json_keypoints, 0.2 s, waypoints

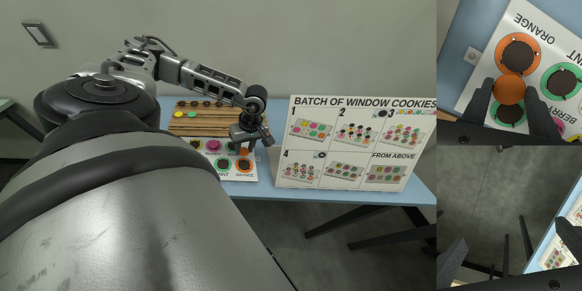R 305 -153 400, 0 0 -100, 0 100 0, 110. L 348 303 62, 0 1 -100, -95 30 0, 39. Base. Head 57 50. Camera 82 65 498, 35 54 -77, 84 -54 0
{"right": {"points": [305.3, -152.7, 520.3, 305.2, -217.7, 400.3, 305.3, -87.7, 400.3]}, "left": {"points": [347.3, 301.9, 182.4, 319.2, 311.7, 62.4, 375.8, 293.7, 62.4]}, "base": [0.0, 0.0, 0.000], "head": [0.995, 0.872]}

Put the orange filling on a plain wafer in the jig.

{"right": {"points": [305.2, -152.5, 520.3, 305.2, -217.5, 400.2, 305.2, -87.5, 400.3]}, "left": {"points": [335.9, 280.8, 174.4, 310.0, 293.6, 54.4, 361.3, 267.8, 54.3]}, "base": [0.1, 0.0, 0.000], "head": [0.994, 0.872]}
